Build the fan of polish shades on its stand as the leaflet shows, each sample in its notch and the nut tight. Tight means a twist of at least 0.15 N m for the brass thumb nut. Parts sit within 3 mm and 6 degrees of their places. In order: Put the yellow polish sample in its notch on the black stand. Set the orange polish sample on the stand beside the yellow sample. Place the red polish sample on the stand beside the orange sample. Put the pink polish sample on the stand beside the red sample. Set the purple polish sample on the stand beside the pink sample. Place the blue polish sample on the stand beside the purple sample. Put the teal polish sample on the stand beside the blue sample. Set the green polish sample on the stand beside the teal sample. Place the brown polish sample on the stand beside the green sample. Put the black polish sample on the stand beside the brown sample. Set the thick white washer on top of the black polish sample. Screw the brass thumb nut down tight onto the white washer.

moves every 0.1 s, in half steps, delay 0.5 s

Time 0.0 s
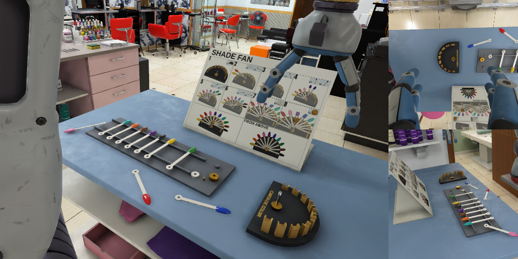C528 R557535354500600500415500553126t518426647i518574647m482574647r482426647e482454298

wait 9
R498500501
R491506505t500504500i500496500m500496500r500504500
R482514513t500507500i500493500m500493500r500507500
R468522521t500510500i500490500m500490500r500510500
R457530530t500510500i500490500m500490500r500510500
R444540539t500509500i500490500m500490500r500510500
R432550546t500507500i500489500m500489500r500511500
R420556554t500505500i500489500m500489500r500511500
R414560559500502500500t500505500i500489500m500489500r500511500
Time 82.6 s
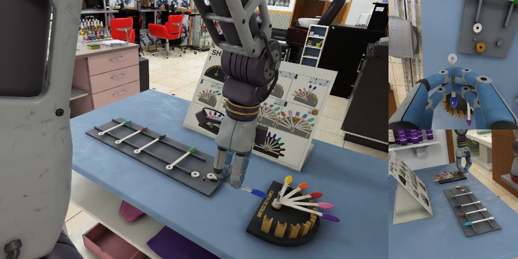C528 R536580355499600500547500588000t518496646i518506646m482506646r482493646e485456305

R546516490499510498500
R525520495500506497500
hold
R503504500
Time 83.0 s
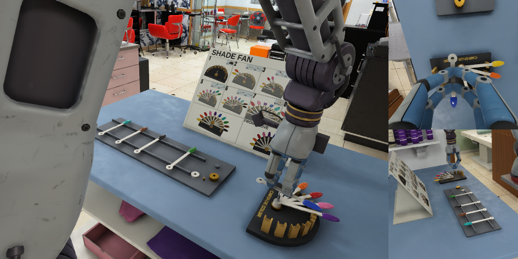C528 R559579350499600500563501578000t518496646i518506646m482506646r482493646e497460308

hold
hold
hold
R498504501
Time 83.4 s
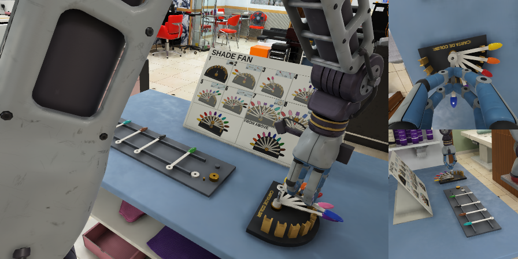C528 R566583349500600500567500574000t518496646i518506646m482506646r482493646e502462309

R498508501
R500510500
R500508500
R500506500
R500504500
R500506500
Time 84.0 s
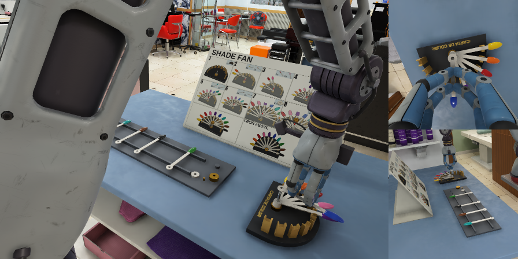C528 R566583349500600500567500574000t518496646i518506646m482506646r482493646e502462309

R500506500
R500508500
R500510500
R500510500
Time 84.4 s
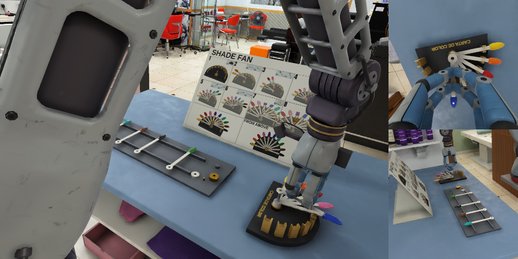C528 R566585349500600500567500574000t518496646i518506646m482506646r482493646e503463310

R500510500
R500510500
R500510500
R500510500
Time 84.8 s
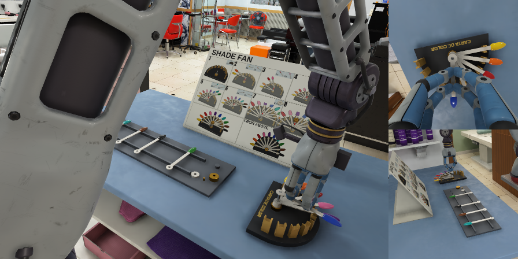C528 R566586349500600500567500574000t518496646i518506646m482506646r482493646e504463310

R500510500
R500510500
R500510500
R500510500
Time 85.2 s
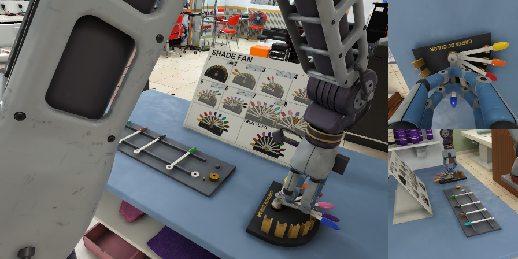C528 R566588349500600500567500574000t518496646i518506646m482506646r482493646e505464311

hold
hold
hold
Rt500522486i500467478m500468478
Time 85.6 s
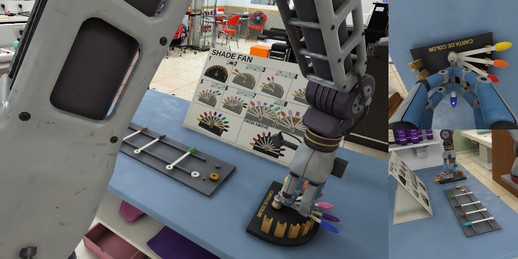C528 R566590349500600500567500574000t518496646i518506646m482506646r482493646e506464312

Rt500515490i500476485m500476485r500524485
Rt500501497i500493495m500494495r500507495
Rt500491501i500507500m500507500r500494500
Rt500490501i500509501m500510501r500492501
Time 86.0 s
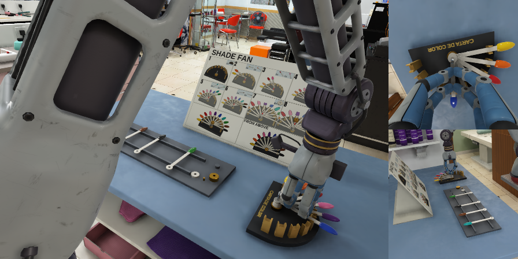C528 R566591349500600500567500574000t518496646i518506646m482506646r482493646e506465312

hold
Rm500505501
hold
hold
R500496500
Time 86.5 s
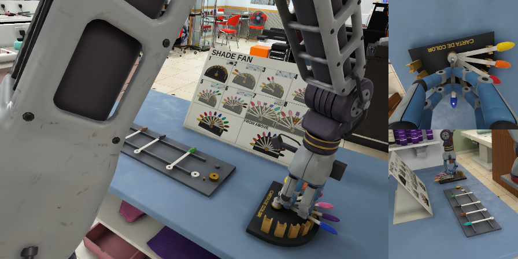C528 R566591349500600500567500574004t518489646i518510645m482510646r482490645e506465312

R500492500
R500484500
R500478500
R500470500
R500466500
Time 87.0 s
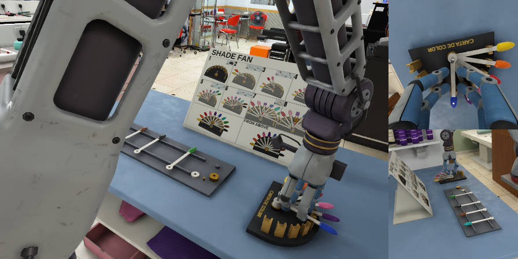C528 R566591349500600500567500574013t518485646i518514646m482515647r482485647e506464312

R500460500
R500462500
R500474500
hold
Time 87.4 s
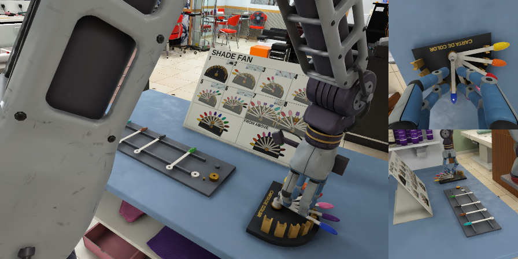C528 R566587349500600500567500574013t518485646i518514646m482515647r482485647e504463310

hold
hold
Rt500497501i500503501m500503501r500497501
Rt500483505i500517504m500517504r500483504
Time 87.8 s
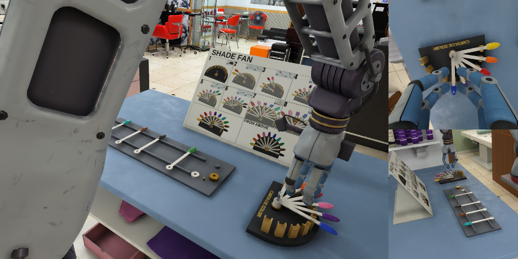C528 R566579349500600500567500574013t518485646i518514646m482515647r482485647e501461308

Rt500465506i500538505m500538505r500462505
Rt500450500i500551500m500550500r500453500
Rt500458496i500544496m500544496r500456496
Rt500475494
Rt500489496
hold
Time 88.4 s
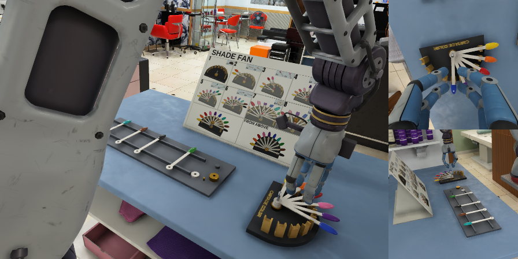C528 R566579349500600500567500574031t518475650i518523649m482523649r482477649e501461308

hold
Rt500500501
Rt500501501
R495500504500498500500t500508501i500497500m500497500r500503500
